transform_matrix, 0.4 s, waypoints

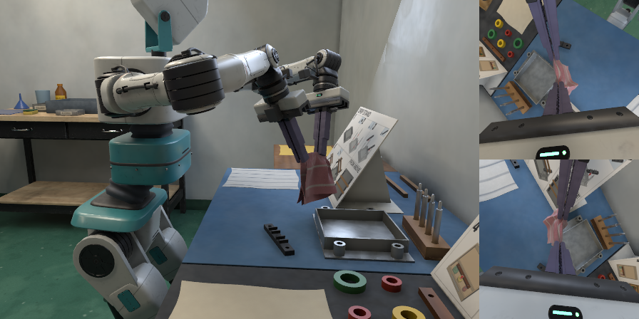R 469 -133 979, 40 18 -90, 75 -62 21, 3. L 523 -65 980, -8 -40 -91, -76 62 -21, 2. Base. Camera 396 -1048 1180, -9 97 -23, 100 9 0
right matrix: 0.524 0.754 0.396 0.469 0.761 -0.623 0.180 -0.133 0.383 0.208 -0.900 0.979; gripper: 0.003
left matrix: -0.651 -0.755 -0.075 0.523 -0.675 0.621 -0.397 -0.065 0.347 -0.208 -0.915 0.980; gripper: 0.002
base: 0.000 0.000 0.000

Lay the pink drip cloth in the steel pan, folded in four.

right matrix: 0.115 0.883 0.454 0.560 0.924 -0.263 0.277 -0.199 0.364 0.388 -0.847 0.983
left matrix: -0.390 -0.887 0.247 0.583 -0.862 0.258 -0.436 -0.115 0.323 -0.382 -0.866 0.984; gripper: 0.003
